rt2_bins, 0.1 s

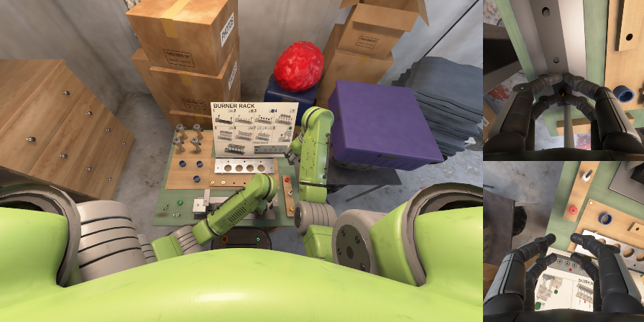R 455 -247 154, 0 0 -100, -35 94 0, 22, tips 19 -19 146, 18 19 147, -18 19 147, -18 -19 146. L 266 -72 53, 0 0 -100, 98 -20 0, 0, tips 18 6 145, 18 -9 145, -18 -11 142, -18 10 142. Base. Head 0 62. Camera 96 -1 806, 47 0 -88, 0 -100 0

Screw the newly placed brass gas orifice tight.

0 128 128 128 128 128 128 211 128 128 128 128 128 128 128 128 128 128 128 128 128 128 128 128 128 128 233 128 132 128 128 125 128 128 124 129 128 131 129 128 128 128 128 128
